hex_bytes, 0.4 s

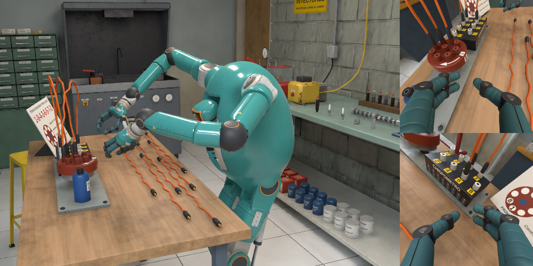R -464 467 1926, -55 63 -55, -83 -36 43, 23, tips 0 -20 146, 12 20 146, -12 19 147. L -317 440 1463, -58 63 51, 75 17 64, 23, tips 0 21 145, 12 -19 146, -12 -20 146. Base. Camera 595, 0 25 97, 100 1 0

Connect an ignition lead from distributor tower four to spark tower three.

71E8097608EB6D16E3D1B80080080080080080080080080074C8ED75D78566889ED12800800800800800800800800800800800800
